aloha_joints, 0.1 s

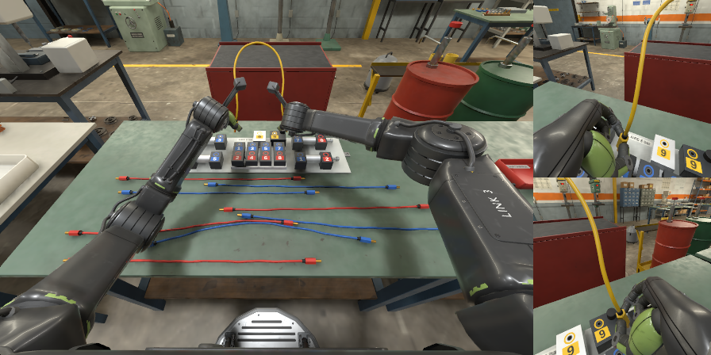R joints 87 17 -98 70 -143 62 -51, 714 -63 111, 46 38 -80, 70 -71 7, 3, tips 17 34 107, 18 58 108, 6 46 62, -10 43 55, -22 42 51. L joints 52 13 -35 84 8 -79 83, 681 105 135, 42 -41 -81, -76 -64 -6, 3, tips 17 -32 108, 19 -56 109, 6 -45 62, -10 -43 56, -22 -42 51. Torso joints 411. Base. Head 0 49. Camera 104 0 527, 66 0 -75, 0 -100 0
[0.916, 0.224, -0.607, 1.473, 0.137, -1.375, 1.457, 0.04, 0.017, -0.032, 0.108, 0.019, -0.056, 0.109, 0.006, -0.045, 0.062, -0.010, -0.043, 0.056, -0.022, -0.042, 0.051, 1.524, 0.294, -1.717, 1.221, -2.491, 1.077, -0.897, 0.03, 0.017, 0.034, 0.107, 0.018, 0.058, 0.108, 0.006, 0.046, 0.062, -0.010, 0.043, 0.055, -0.022, 0.042, 0.051, 0.411, 0.000, 0.000, 0.000, 0.001, 0.850]

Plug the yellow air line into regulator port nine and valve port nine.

[0.912, 0.225, -0.609, 1.478, 0.134, -1.372, 1.461, 0.00, 0.018, -0.042, 0.102, 0.022, -0.041, 0.099, 0.006, -0.045, 0.062, -0.010, -0.043, 0.055, -0.021, -0.041, 0.050, 1.480, 0.174, -1.720, 0.996, -2.490, 0.983, -0.940, 0.00, 0.019, 0.053, 0.096, 0.022, 0.040, 0.096, 0.006, 0.046, 0.062, -0.010, 0.043, 0.055, -0.021, 0.042, 0.051, 0.411, 0.000, 0.000, 0.000, 0.001, 0.850]
